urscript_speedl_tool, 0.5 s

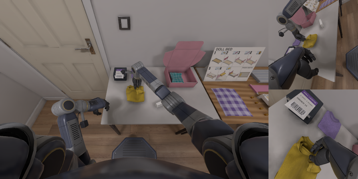R 8 654 463, 0 90 -43, 1 43 90, 10, tips 15 35 124, 21 60 125, 4 60 125, -13 60 122, -28 60 110. L -199 574 216, 0 100 0, -77 0 -64, 30, tips 15 -24 124, 21 -69 125, 4 -70 125, -13 -69 121, -28 -72 110. Base. Head 0 56. Camera 1486, 0 83 56, 100 0 0

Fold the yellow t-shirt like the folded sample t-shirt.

speedl(in_tool([0.000, 0.003, -0.009, -0.14, 0.00, 0.00]), a=5) # right
rq_move(182) # right
set_thumb([0.000, -0.015, -0.001]) # right
set_index([0.000, 0.015, 0.000]) # right
set_middle([0.000, 0.014, 0.001]) # right
set_ring([0.000, 0.015, 0.000]) # right
set_little([0.000, 0.017, 0.000]) # right
speedl(in_tool([0.000, 0.000, 0.000, 0.00, 0.00, 0.00]), a=5) # left
rq_move(174) # left
set_thumb([0.000, 0.000, 0.000]) # left
set_index([0.000, 0.000, 0.000]) # left
set_middle([0.000, 0.000, 0.000]) # left
set_ring([0.000, 0.000, 0.000]) # left
set_little([0.000, 0.000, 0.000]) # left
set_base([0.000, 0.000, 0.000])
set_head([0.00, 0.00])
